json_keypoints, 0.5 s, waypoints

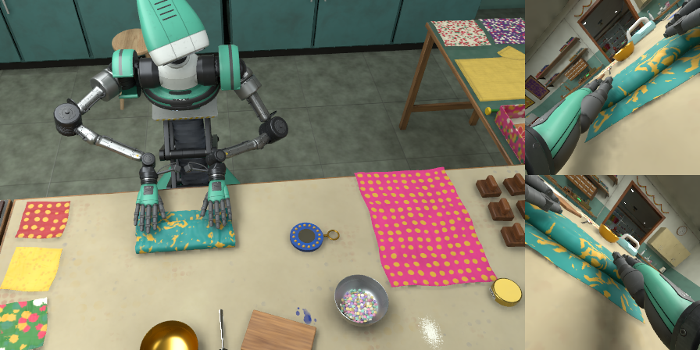R 629 -101 847, 47 0 -88, 88 0 47, 30, tips 55 104 74, 27 144 97, 5 153 102, -17 145 98, -40 123 85. L 631 113 847, 46 0 -89, -89 0 -46, 30, tips 56 -104 74, 27 -143 96, 4 -153 102, -18 -144 98, -40 -122 85. Base. Camera 1688 161 2270, -66 8 -75, 10 100 1
{"right": {"points": [572.7, -101.2, 953.0, 606.9, -101.4, 835.3, 650.7, -101.5, 858.5], "thumb": [55.0, 103.9, 74.2], "index": [26.6, 143.7, 96.9], "middle": [4.5, 153.1, 101.6], "ring": [-17.5, 144.6, 97.5], "little": [-39.9, 122.9, 85.1]}, "left": {"points": [575.2, 112.8, 952.9, 609.0, 113.0, 835.1, 652.9, 112.9, 858.2], "thumb": [55.6, -103.6, 74.0], "index": [26.7, -143.3, 96.5], "middle": [4.3, -153.0, 101.8], "ring": [-17.7, -144.5, 97.7], "little": [-39.5, -122.4, 85.0]}, "base": [0.0, 0.0, 0.000]}

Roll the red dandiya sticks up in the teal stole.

{"right": {"points": [610.5, -101.4, 942.5, 645.0, -101.4, 824.9, 688.7, -101.5, 848.2], "index": [26.8, 143.3, 96.3], "middle": [4.4, 152.8, 103.1], "ring": [-17.9, 144.9, 97.0], "little": [-40.0, 122.6, 85.3]}, "left": {"points": [613.0, 112.3, 941.4, 647.1, 112.7, 823.7, 690.6, 112.5, 846.6], "thumb": [55.6, -103.6, 73.9], "index": [26.6, -143.6, 97.4], "middle": [4.3, -153.1, 102.5], "ring": [-17.9, -144.1, 97.5], "little": [-39.6, -122.5, 84.8]}, "base": [-0.1, 0.0, 0.000]}
